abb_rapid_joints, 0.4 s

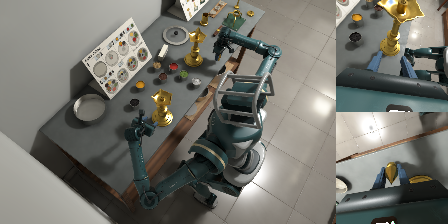R joints 104 88 -97 104 -88 97 -162, 371 -479 854, -1 0 -100, 4 100 0, 31. L joints 50 66 -25 116 -63 83 -35, 395 202 967, 11 -73 -67, -99 -14 0, 51. Torso joints 249. Base. Camera -21 667 2201, 27 -40 -88, -81 -59 2
T_ROB_R: MoveAbsJ [103.7,88.2,-97.3,103.5,-88.1,96.6,-162.2], vmax, fine, tool0;
T_ROB_R: g_MoveTo 30.7;
T_ROB_L: MoveAbsJ [50.1,65.6,-24.9,116.3,-63.4,82.6,-34.7], vmax, fine, tool0;
T_ROB_L: g_MoveTo 51.3;
Set_torso [249.4];
Set_base [0.0,0.0,0.0];

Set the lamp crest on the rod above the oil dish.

T_ROB_R: MoveAbsJ [113.5,83.1,-97.6,114.6,-80.9,103.5,-152.2], vmax, fine, tool0;
T_ROB_R: g_MoveTo 19.7;
T_ROB_L: MoveAbsJ [49.8,65.5,-24.6,116.3,-63.4,82.7,-34.7], vmax, fine, tool0;
Set_base [-0.2,-0.2,0.0];
